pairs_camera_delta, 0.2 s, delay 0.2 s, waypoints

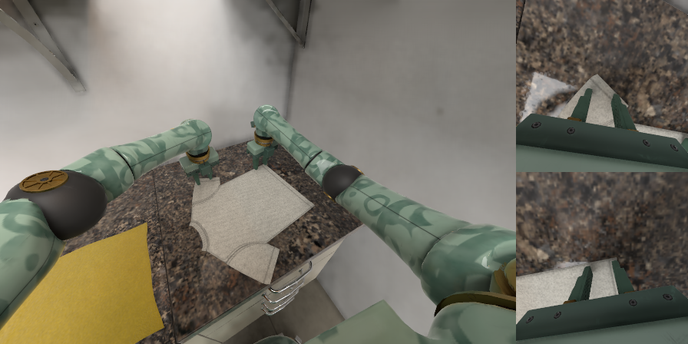R 9 -32 689, -9 64 76, 79 -42 45, 36. L -197 24 626, -13 61 79, 79 -41 45, 36. Base. Head -20 43. Camera 886, 0 -73 -68

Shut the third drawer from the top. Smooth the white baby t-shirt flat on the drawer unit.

R: position x=+0 y=+1 z=+1 rotation rx=+0.2 ry=-0.4 rz=+0.5 | L: position x=+0 y=+2 z=+2 rotation rx=+0.1 ry=-0.1 rz=+0.0 | base forward=+0 left=+0 turn_left=+0.0
